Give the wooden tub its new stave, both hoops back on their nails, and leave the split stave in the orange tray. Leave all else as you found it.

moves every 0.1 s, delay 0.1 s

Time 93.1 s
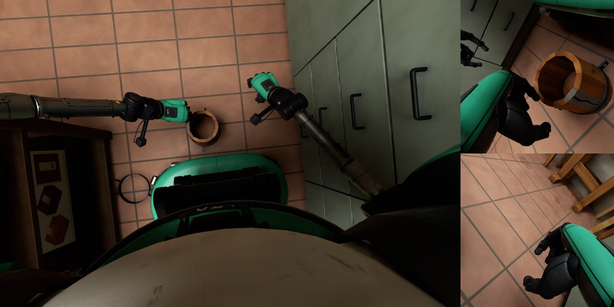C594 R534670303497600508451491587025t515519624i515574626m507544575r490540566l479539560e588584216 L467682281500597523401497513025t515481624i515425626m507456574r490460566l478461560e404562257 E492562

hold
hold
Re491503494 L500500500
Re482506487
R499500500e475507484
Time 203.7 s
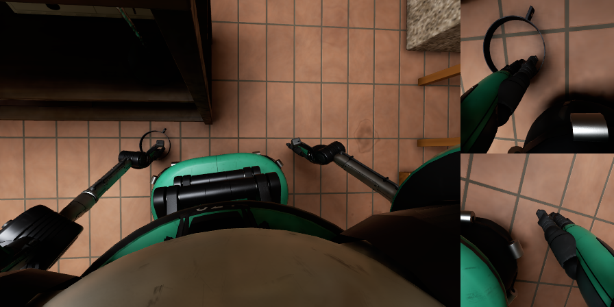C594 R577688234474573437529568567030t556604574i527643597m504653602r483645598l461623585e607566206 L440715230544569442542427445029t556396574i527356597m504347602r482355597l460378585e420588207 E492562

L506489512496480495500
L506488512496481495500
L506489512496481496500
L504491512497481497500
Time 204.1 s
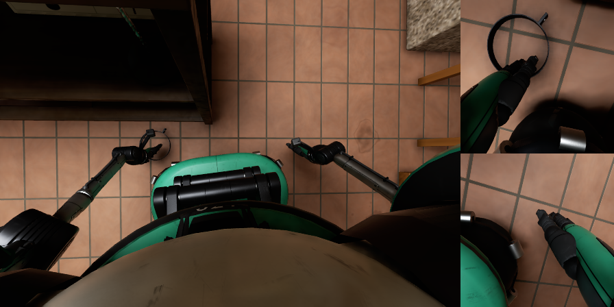C594 R577688234474573437529568567030t556604574i527643597m504653602r483645598l461623585e607566206 L443710235562562453550422462030t556396574i527356597m504347602r482355597l460378585e419587206 E492562

L501495512498480498500
L498498511499480499500
L497500511500480499500
L497500511501480500500
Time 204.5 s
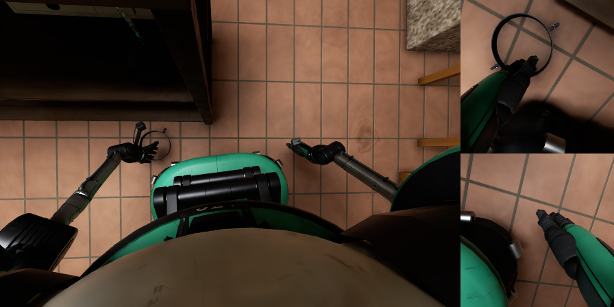C594 R577688234474573437529568567030t556604574i527643597m504653602r483645598l461623585e607566206 L444707241575559470556419480030t556396574i527356597m504347602r482355597l460378585e419587205 E492562

L498500511500480500500
L498500511500480500500
L498500511500480500500
L499500511500480500500
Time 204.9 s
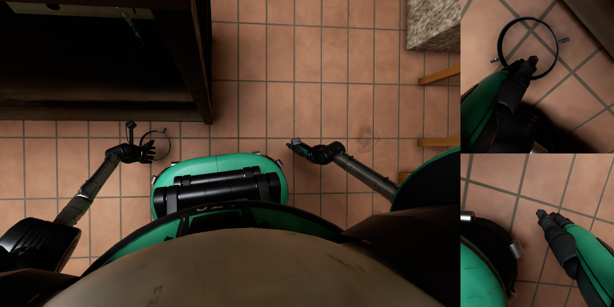C594 R577688234474573437529568567030t556604574i527643597m504653602r483645598l461623585e607566206 L443708246580559492559419496030t556396574i527356597m504347602r482355597l460378585e421587203 E492562

L499500512501480500500
L498500511500480500500e503500496
L499500511500480500500e504500496
L499500511500480500500e506501496
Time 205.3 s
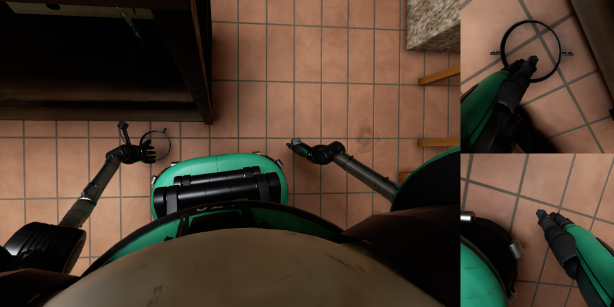C594 R577688234474573437529568567030t556604574i527643597m504653602r483645598l461623585e607566206 L443708252580559515558419512030t556396574i527356597m504347602r482355597l460378585e423588201 E492562

L500500511501479500500e509501495
L498500511500480500500
L497500510500480500500
L494501507500480500500
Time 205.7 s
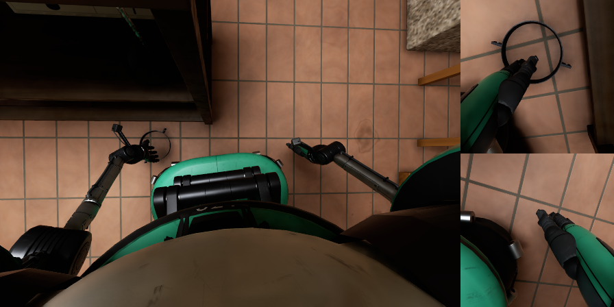C594 R577688234474573437529568567030t556604574i527643597m504653602r483645598l461623585e607566206 L442708257572559537552419528030t556396574i527356597m504347602r482355597l460378585e425588200 E492562

L492501506500480500500
L490501506500480500500
L490501507500480501500
L491501506500479501500
